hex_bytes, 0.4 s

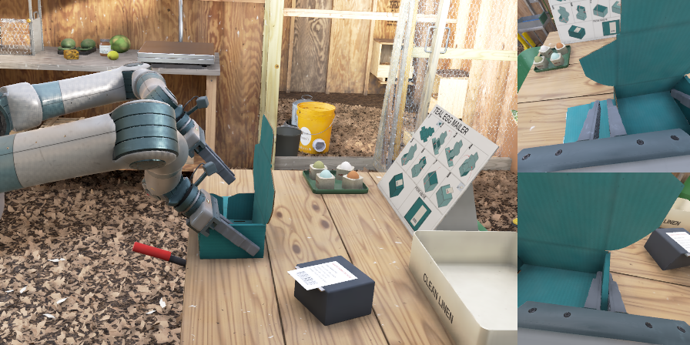R 15 633 1271, 77 63 10, 12 0 -99, 9. L -51 548 1498, 67 73 8, 12 1 -99, 16. Base. Camera 1510, 2 33 94, 100 -5 0

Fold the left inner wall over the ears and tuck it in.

800800800800800800FFF77958180981F494810FFF800800800
